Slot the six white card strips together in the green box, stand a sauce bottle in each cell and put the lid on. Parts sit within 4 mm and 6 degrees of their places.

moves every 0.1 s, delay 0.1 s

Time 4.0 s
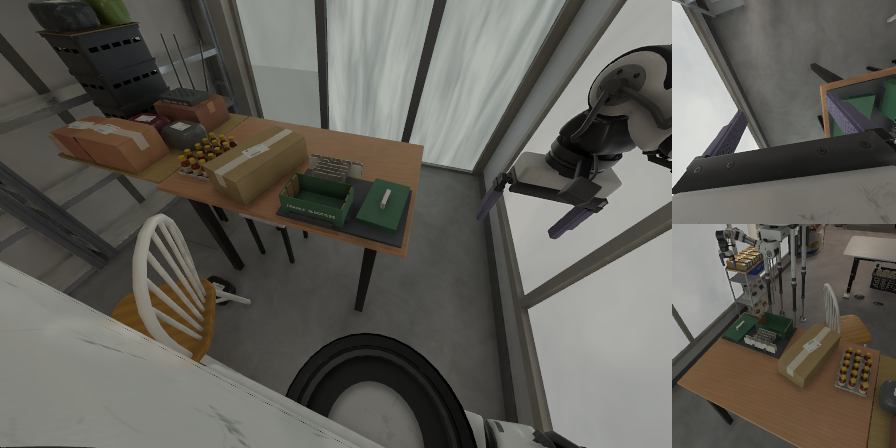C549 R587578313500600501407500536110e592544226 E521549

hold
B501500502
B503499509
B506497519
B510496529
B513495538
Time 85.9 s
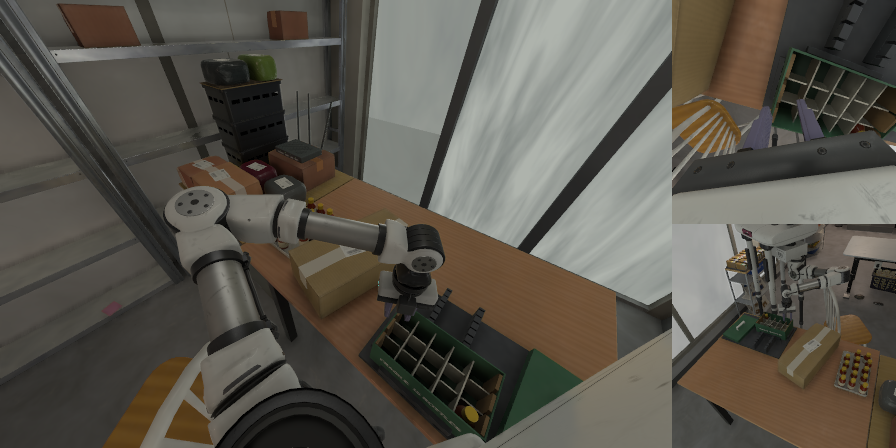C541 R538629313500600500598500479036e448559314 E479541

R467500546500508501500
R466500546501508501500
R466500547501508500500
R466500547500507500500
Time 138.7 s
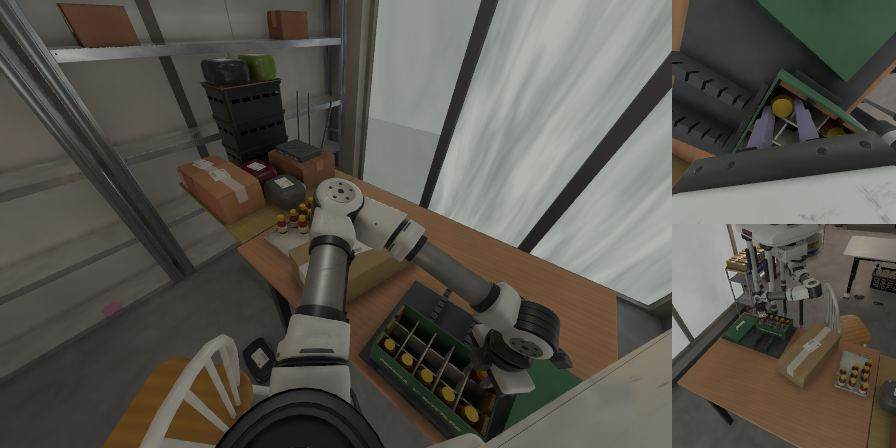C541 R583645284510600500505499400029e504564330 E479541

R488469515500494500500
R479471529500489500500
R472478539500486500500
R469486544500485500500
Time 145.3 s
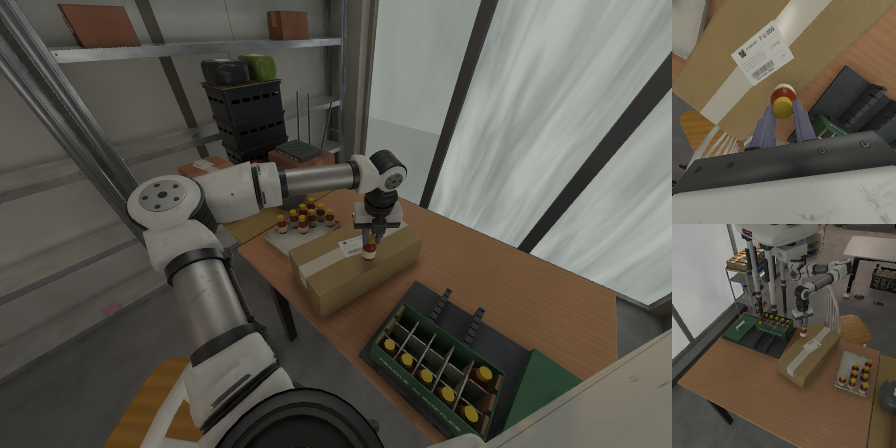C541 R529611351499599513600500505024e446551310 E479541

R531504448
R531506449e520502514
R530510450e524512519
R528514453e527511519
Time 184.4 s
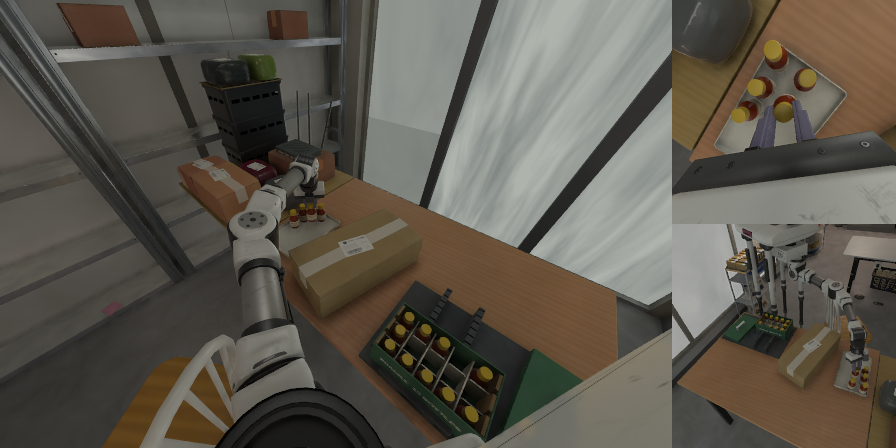C541 R477637432497594533600500510024e463578325 E479541

R515450480500507500500
R521457471500508500500
R527467462499508500500
R531476457499508499500
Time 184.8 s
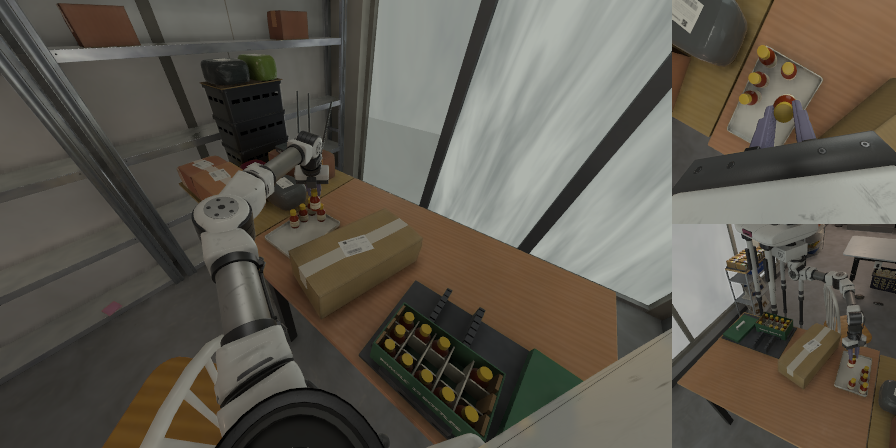C541 R484617423500594533600501500024e455565320 E479541

R534485454499508499500
R534490452500508500500
R535494452500507500500
R535497452499507499500
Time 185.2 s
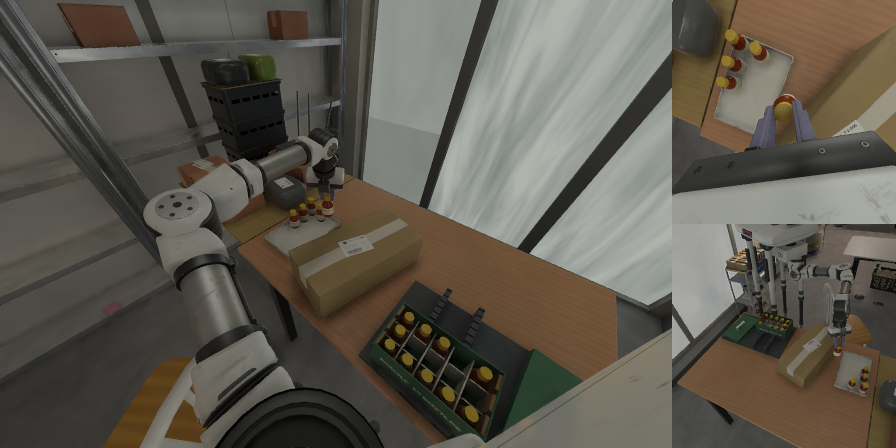C541 R497611404503594533599501488024e445558312 E479541

R535500452499508499500
R535500451499508500500
R535500451499508500500
R536500452499508499500
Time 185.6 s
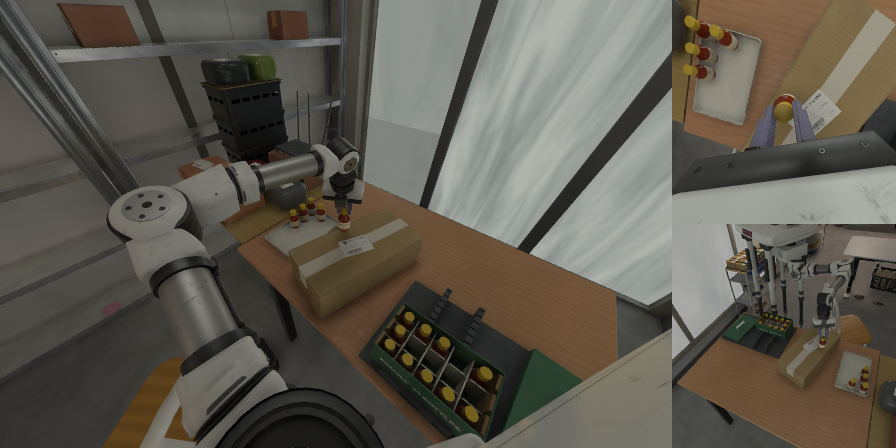C541 R512610384507595532598501478024e440553306 E479541

R535501452500508499500
R535501452500508500500
R535500452499508500500
R536500452499507500500e506503507
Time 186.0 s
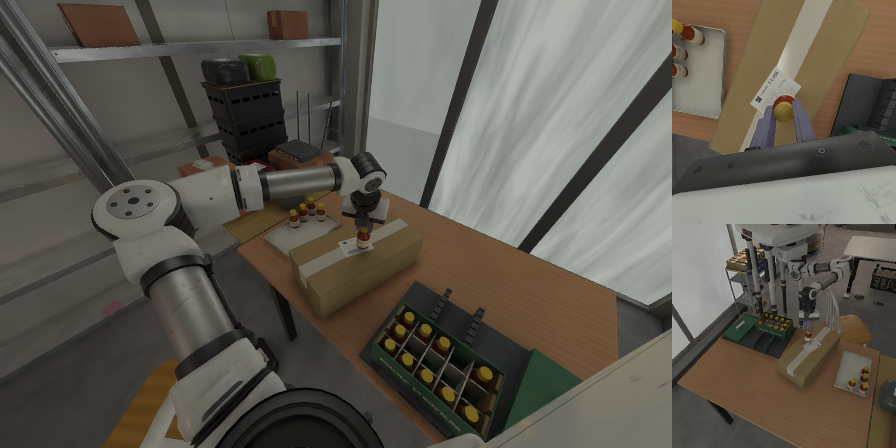C541 R526610364510594531594500467024e440550304 E479541

R535500452499507499500e507512511
R534500452500508499500e511508512
R535500452500508500500
R535500452500508500500
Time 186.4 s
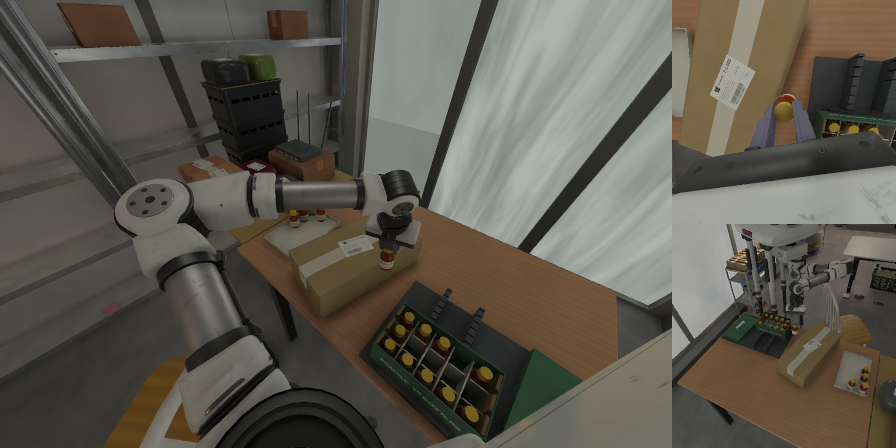C541 R540610344514594529590500457024e443551308 E479541

R535501452499508500500
R534502452499508500500e528503519
R534503452500507500500e533512524
R534504452500507499500
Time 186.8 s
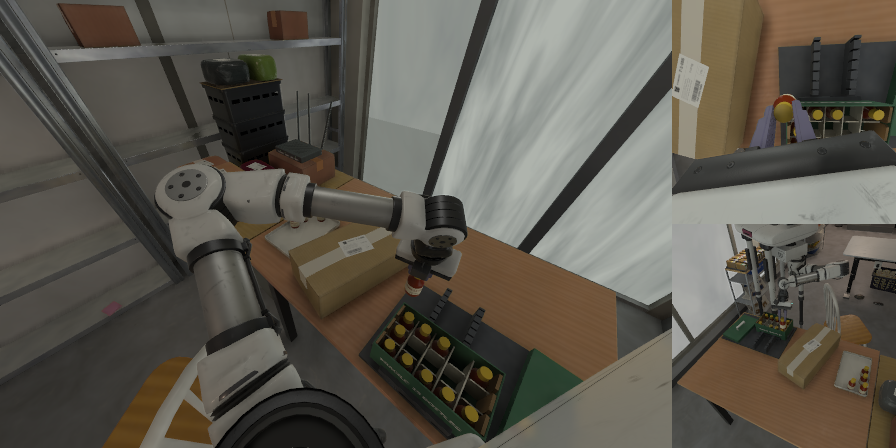C541 R555611324517595527585500447024e453549314 E479541

R534505452499508499500
R534506452499508500500
R533509453500508500500
R531513457500507500500
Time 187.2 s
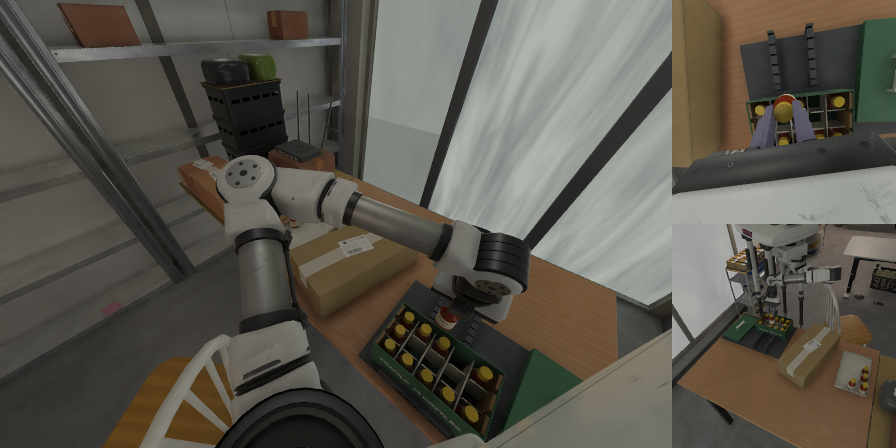C541 R569613305520595525579500439024e471549322 E479541

R523516468499506500500
R515516480499504500500
R506511491
R502504497500501499500
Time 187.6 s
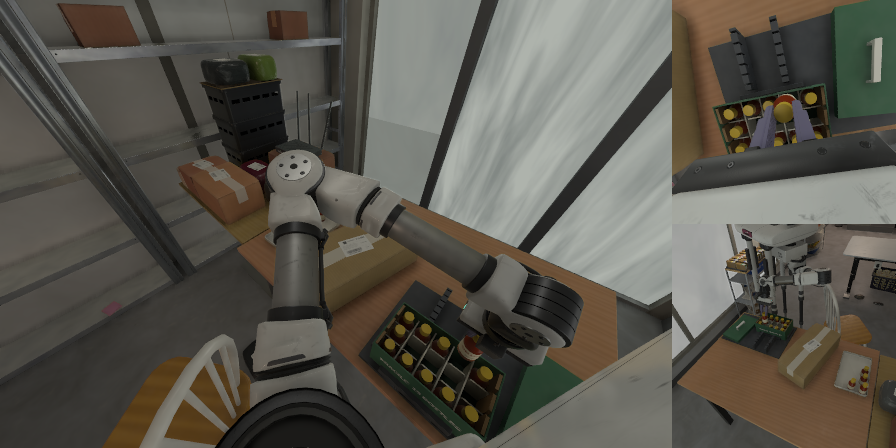C541 R577620293522595523574500433024e488548325 E479541

hold
hold
hold
R500503500
R499507500
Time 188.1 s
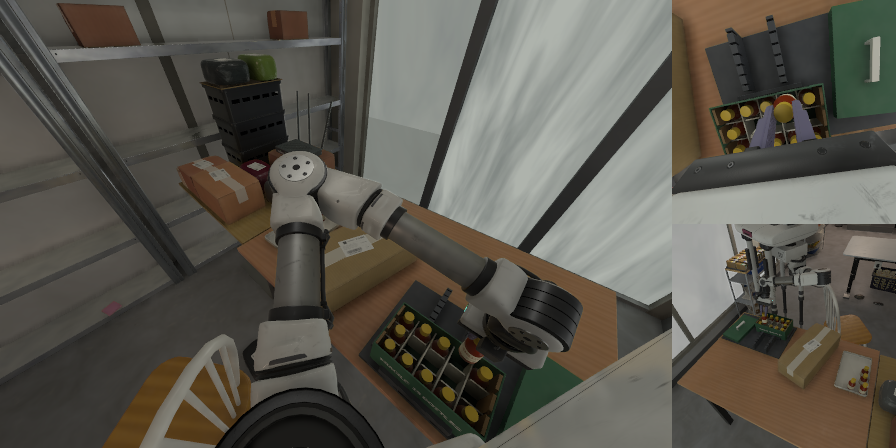C541 R578620292522595523574499433024e489549326 E479541

R499511500
R500514500
R500520500
R500526500
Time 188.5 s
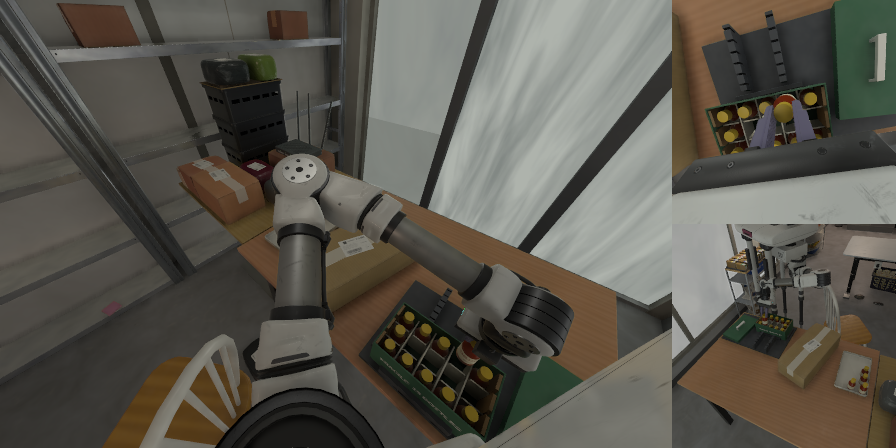C541 R577624292522595523574499433024e490551326 E479541

R500531500
R500532500
R500531499
R500528499
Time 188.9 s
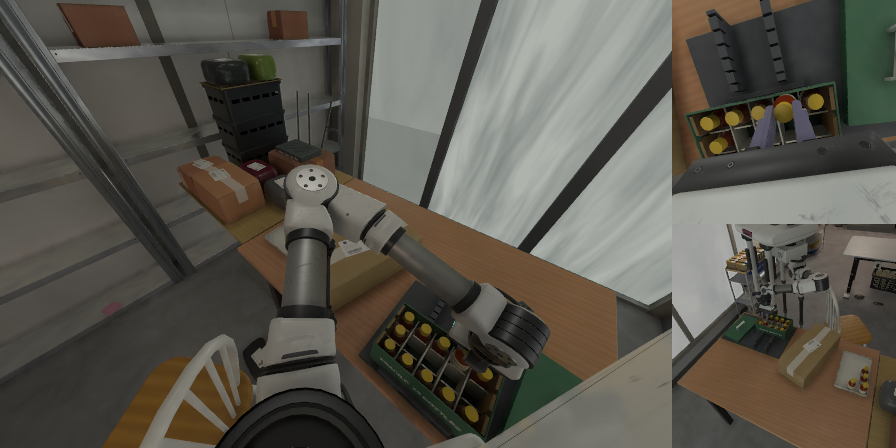C541 R577636293522595523574499433024e493557328 E479541

R500519500
R500510501
hold
hold
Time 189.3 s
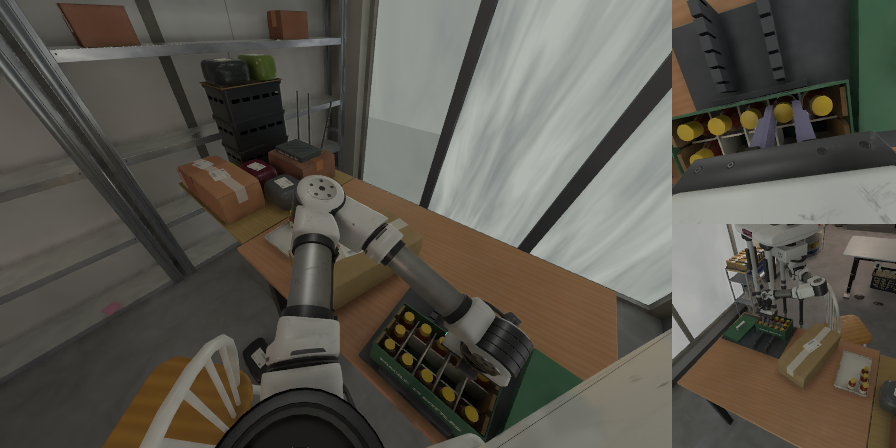C541 R577645293522595523574499433024e495562330 E479541

R500500500500500500510
hold
hold
hold
R499498499
